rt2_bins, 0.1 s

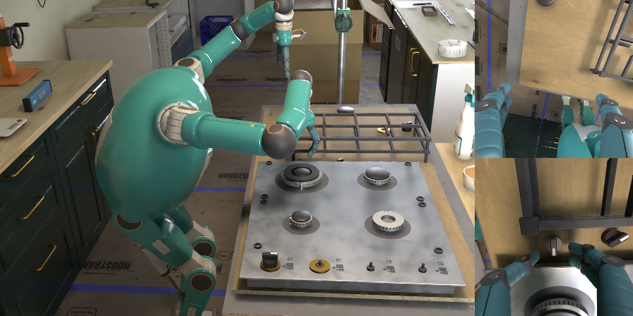R 440 -163 78, 0 0 -100, 99 -16 0, 44, tips 0 -31 145, 12 30 147, -12 30 147. L 446 242 231, 0 1 -100, 0 -100 -1, 126, tips 0 75 145, 12 -74 147, -12 -74 147. Base. Camera 182 -1734 868, 3 89 -45, 100 -6 -5

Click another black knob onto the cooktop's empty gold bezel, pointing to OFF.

0 128 128 124 129 128 128 172 128 130 128 128 125 128 128 125 128 128 128 128 128 128 128 0 128 128 128 128 128 128 128 128 128 128 128 128
